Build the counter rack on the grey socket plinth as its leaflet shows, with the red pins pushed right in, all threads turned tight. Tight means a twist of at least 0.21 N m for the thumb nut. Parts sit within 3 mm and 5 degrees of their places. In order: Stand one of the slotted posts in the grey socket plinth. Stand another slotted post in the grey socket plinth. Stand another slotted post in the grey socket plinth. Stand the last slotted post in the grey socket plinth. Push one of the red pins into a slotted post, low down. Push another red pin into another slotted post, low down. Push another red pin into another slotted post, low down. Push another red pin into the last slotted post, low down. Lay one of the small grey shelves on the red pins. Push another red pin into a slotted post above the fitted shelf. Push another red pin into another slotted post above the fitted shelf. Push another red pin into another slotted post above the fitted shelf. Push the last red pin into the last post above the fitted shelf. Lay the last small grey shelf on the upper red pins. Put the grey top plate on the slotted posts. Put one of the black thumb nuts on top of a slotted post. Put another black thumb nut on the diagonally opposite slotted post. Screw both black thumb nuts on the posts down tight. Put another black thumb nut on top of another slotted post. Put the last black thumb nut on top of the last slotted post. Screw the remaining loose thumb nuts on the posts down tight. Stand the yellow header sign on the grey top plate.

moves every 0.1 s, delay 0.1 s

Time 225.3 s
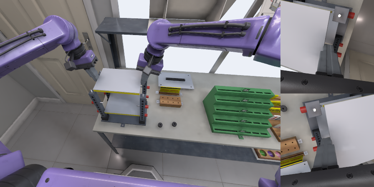C551 R498595339475597502404475510000e568523278 L445595345525597497404525510000e378555282 E506552

hold
hold
hold
hold
R498503498 L502504497
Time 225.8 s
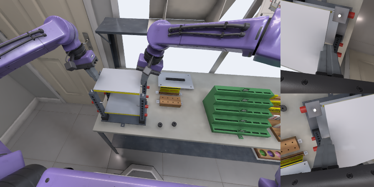C551 R498595339475597503404475510000e568523278 L445595345525597498404525510000e378555283 E506552

R498508498500500501500 L501509496
R498512498 L501512497
R498514499 L501514498
R498520499 L502519499
R499527499e501509508 L502527499
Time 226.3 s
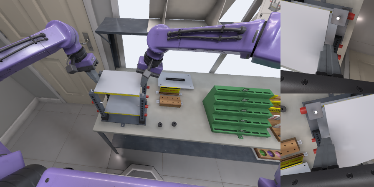C551 R498598339475597503404475510000e568524279 L445598345525597498404525510000e377556282 E506552

R499534499e501511511 L502534499
R499538500 L502538499e496516501
R499536500 L502536499
R498530499 L502531499
R498519499 L502520499
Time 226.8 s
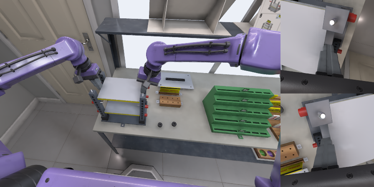C551 R498612339475597503404475510000e568528283 L445612345525597498404525510000e376561283 E506552

hold
hold
hold
hold
R499502500501500501500 L502503499501500499500
R499505500502499501500 L502506498
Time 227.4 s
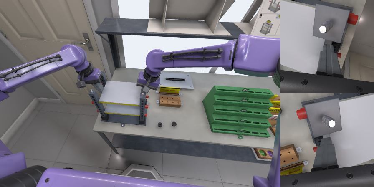C551 R498617339475597503404475510000e567530285 L445617345525597498404525510000e376563283 E506552

R499508499 L502508498
R498509499 L502509498501500500500
R498509499 L502509499
R498508500500500500500 L502509499
R499505500
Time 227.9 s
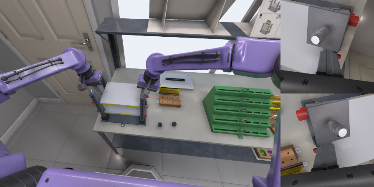C551 R498620339475597504404475509000e567530285 L445620344525597499404525511000e375563282 E506552

hold
hold
hold
hold
hold
